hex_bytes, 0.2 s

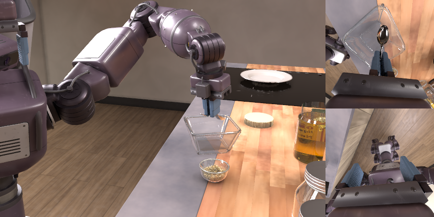R -303 144 654, 0 100 0, -88 0 -48, 94. L 134 349 955, 12 99 10, 80 -4 -60, 6. Camera 469, 0 34 94, 100 0 0

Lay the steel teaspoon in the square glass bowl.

8008008008008008000007B97DD97380480E7FFF26
